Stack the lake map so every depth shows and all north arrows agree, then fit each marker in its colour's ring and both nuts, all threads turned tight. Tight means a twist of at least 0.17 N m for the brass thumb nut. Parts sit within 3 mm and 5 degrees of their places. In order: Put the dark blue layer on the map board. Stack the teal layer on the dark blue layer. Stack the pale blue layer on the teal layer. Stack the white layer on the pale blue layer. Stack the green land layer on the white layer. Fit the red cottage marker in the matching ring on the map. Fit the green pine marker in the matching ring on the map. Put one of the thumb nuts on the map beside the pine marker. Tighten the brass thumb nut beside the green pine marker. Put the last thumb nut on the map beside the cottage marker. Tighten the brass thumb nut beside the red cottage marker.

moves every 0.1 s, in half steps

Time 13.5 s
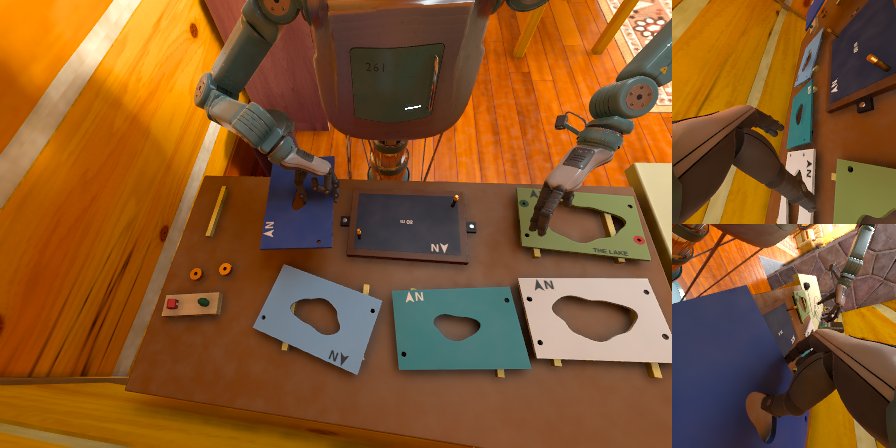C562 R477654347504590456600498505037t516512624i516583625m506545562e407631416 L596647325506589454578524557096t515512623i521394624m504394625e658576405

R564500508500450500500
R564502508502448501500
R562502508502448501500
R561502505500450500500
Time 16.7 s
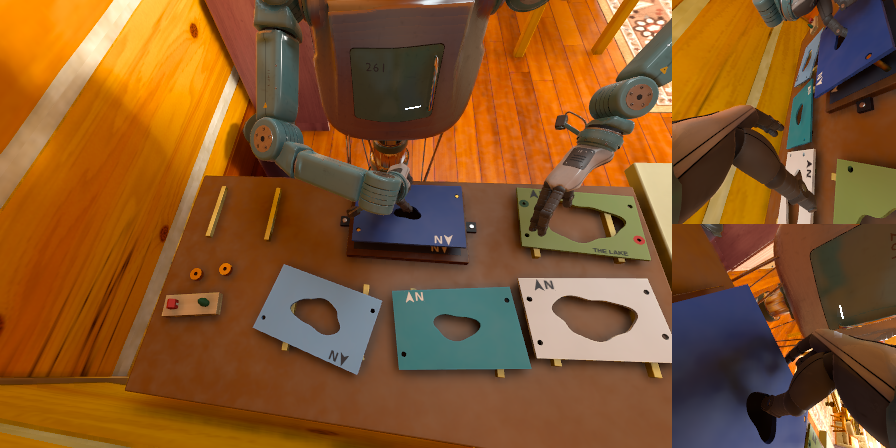C562 R529665352543590498510498599037t516512624i516583625m506545562e454627370 L596647325506589454578524557096t515512623i521394624m504394625e658576405

R501502498502500501500
R501506498
R500506500
R499506502
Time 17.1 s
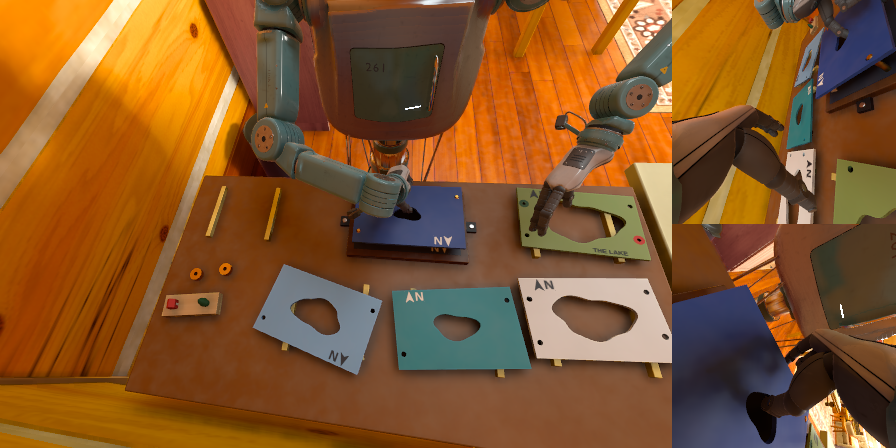C562 R529666352543590499510497599037t516512624i516583625m506545562e455627370 L596647325506589454578524557096t515512623i521394624m504394625e658576405

R499506502
R499506502
R500506500
R498506499
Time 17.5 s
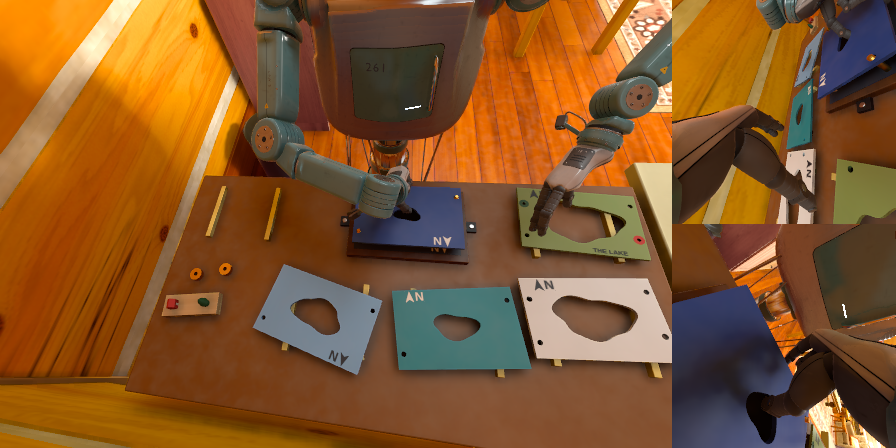C562 R529667352543590498510497599037t515512624i516583625m506545562e454628370 L596647325506589454578524557096t515512623i521394624m504394625e658576405

R500508500
R500512500
R500514500
R500516500
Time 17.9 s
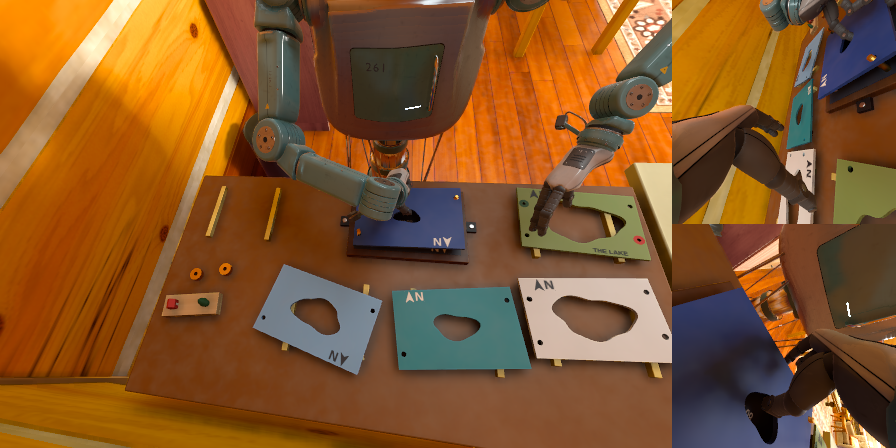C562 R529670352543590499510497599037t515512624i516583625m506545562e455629371 L596647325506589454578524557096t515512623i521394624m504394625e658576405

R500518500
R498518499
R498516499
R500512500
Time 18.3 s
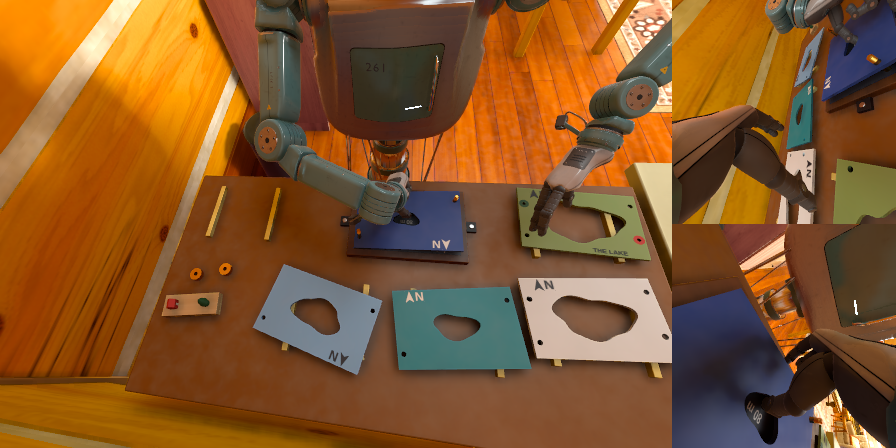C562 R529673352543590498510497599037t515512624i515583625m506545562e455630372 L596647325506589454578524557096t515512623i521394624m504394625e658576405

R500508500
hold
hold
R501506498t501516498i501483498
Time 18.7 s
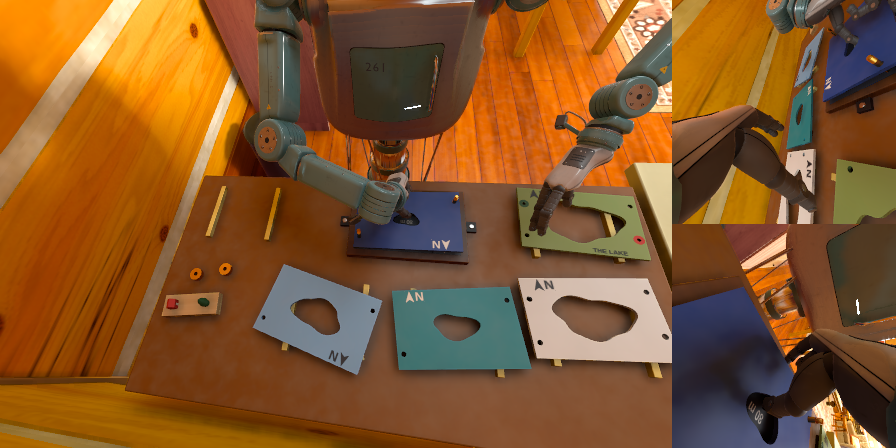C562 R529674352543590498511498599037t514512624i515583625m506545562e455630372 L596647325506589454578524557096t515512623i521394624m504394625e658576405

Rt500505500i500494500
R501506496t500499500i500501500
R501504496t500498500
R501494496t501497500i501501500
